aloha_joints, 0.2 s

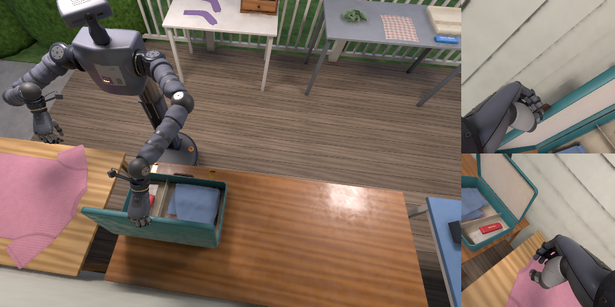R joints 57 50 -40 135 60 -99 48, 441 -170 473, 0 0 -100, 95 30 0, 20, tips 15 29 124, 21 64 125, 4 64 125, -13 65 121, -27 67 109. L joints 102 41 -105 62 83 -49 27, 751 326 483, 11 0 -99, -99 0 -11, 1, tips 16 -45 120, 21 -60 124, 4 -61 124, -13 -62 121, -27 -61 109. Torso joints 877. Base. Camera 908 694 1392, -46 -6 -88, -13 99 0
[1.785, 0.712, -1.825, 1.077, 1.454, -0.852, 0.468, 0.01, 0.016, -0.045, 0.120, 0.021, -0.060, 0.124, 0.004, -0.061, 0.124, -0.013, -0.062, 0.121, -0.027, -0.061, 0.109, 0.998, 0.872, -0.703, 2.363, 1.046, -1.720, 0.844, 0.21, 0.015, 0.029, 0.124, 0.021, 0.064, 0.125, 0.004, 0.064, 0.125, -0.013, 0.065, 0.121, -0.027, 0.067, 0.109, 0.877, 0.000, 0.000, 0.000]

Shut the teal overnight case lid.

[1.805, 0.795, -1.845, 1.233, 1.363, -0.828, 0.580, 0.00, 0.018, -0.056, 0.115, 0.020, -0.047, 0.120, 0.004, -0.055, 0.122, -0.013, -0.060, 0.121, -0.027, -0.059, 0.109, 0.999, 0.871, -0.703, 2.364, 1.045, -1.721, 0.845, 0.21, 0.015, 0.029, 0.124, 0.021, 0.064, 0.125, 0.004, 0.064, 0.125, -0.012, 0.064, 0.122, -0.027, 0.067, 0.109, 0.877, 0.000, 0.000, 0.000]
